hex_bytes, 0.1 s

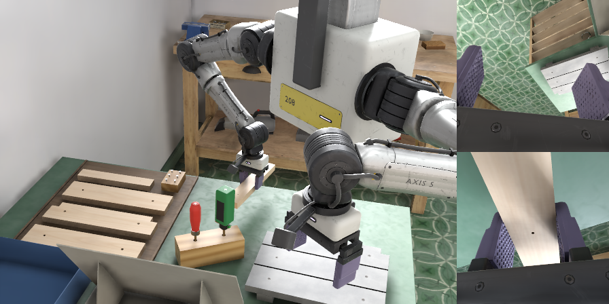R 93 1000 1551, 0 100 0, -87 0 50, 43. L 150 566 666, 0 100 0, -60 0 80, 94. Base. Camera 1088, 1 50 87, 100 -2 0

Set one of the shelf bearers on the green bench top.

7F36DB8127F6803755A53800800800800800800000800800800
